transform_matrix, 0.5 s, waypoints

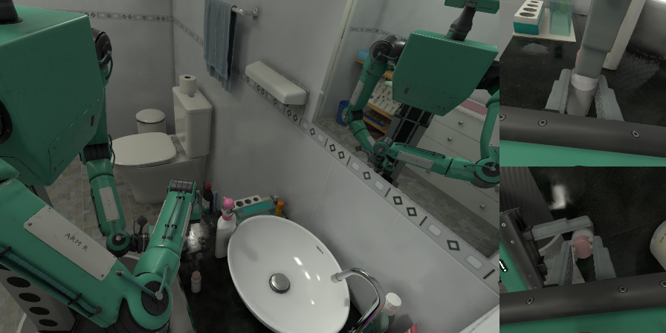R 366 49 86, -3 5 -100, 97 24 -2, 23. L 366 50 46, 94 28 -17, 28 -96 0, 29. Base. Camera 487 -559 852, 10 80 -60, 99 -3 13
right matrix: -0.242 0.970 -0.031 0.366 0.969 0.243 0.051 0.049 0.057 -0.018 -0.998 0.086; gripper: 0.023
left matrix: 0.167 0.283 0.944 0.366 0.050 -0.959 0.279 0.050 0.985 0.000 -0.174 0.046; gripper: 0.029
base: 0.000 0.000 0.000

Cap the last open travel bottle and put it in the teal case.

right matrix: 0.643 0.765 0.034 0.367 0.763 -0.644 0.059 0.051 0.067 -0.012 -0.998 0.087; gripper: 0.013
left matrix: 0.150 0.459 0.876 0.365 0.076 -0.888 0.453 0.048 0.986 -0.002 -0.168 0.047; gripper: 0.020
